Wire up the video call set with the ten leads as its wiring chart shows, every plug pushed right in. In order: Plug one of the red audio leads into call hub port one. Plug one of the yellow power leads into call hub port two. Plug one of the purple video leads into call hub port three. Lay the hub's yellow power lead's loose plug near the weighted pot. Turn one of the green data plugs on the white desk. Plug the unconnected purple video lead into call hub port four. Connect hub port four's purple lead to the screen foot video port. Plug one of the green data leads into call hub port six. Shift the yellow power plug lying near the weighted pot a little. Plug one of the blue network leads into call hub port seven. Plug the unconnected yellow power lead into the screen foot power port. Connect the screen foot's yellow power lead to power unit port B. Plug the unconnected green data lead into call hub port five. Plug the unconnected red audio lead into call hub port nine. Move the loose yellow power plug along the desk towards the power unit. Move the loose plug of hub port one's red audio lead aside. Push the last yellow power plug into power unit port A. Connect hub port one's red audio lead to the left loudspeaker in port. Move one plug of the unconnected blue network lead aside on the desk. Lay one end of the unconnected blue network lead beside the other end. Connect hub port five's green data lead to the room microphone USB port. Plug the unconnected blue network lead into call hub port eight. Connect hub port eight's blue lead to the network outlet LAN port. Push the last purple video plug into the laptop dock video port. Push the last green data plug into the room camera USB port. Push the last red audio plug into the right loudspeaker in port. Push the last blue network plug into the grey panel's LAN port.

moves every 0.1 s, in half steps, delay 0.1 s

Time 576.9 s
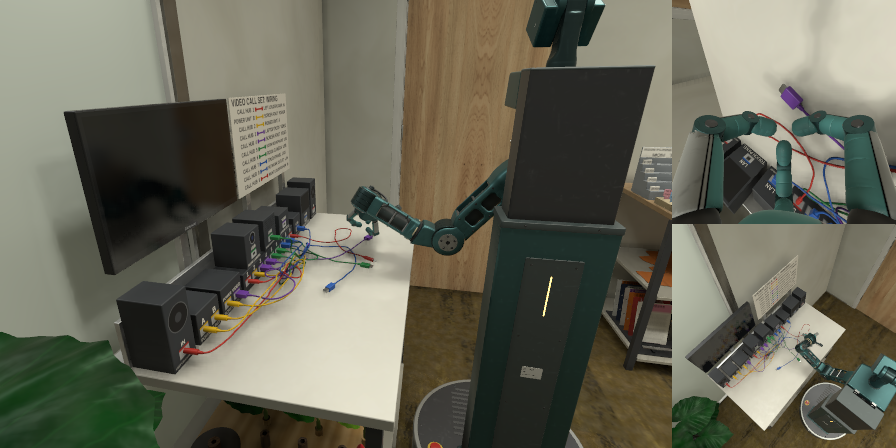C521 R525622561495582557449547428021t500482637i516510636m483510636e580608504

R503520499495500453500
R501512498497500471500
R500504500
hold
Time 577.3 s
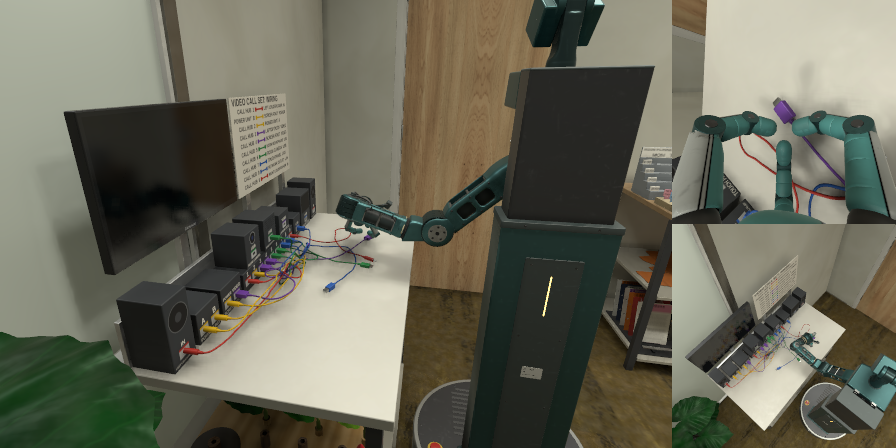C521 R526625561519582554463557426021t500482637i516510636m483510636e573601505

hold
R500504500499500493500
R500508500498500486500
hold
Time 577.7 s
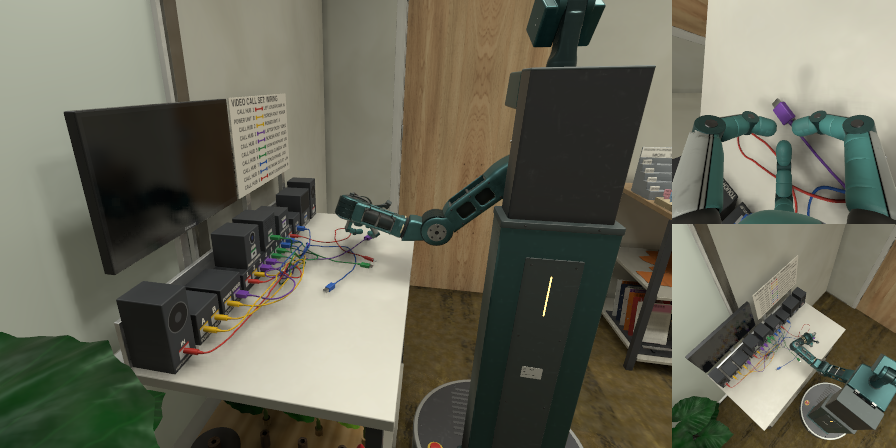C521 R526626561521582554465558426021t500482637i516510636m483510636e572600505

R500502500499500497500
hold
hold
R500506504500508500500
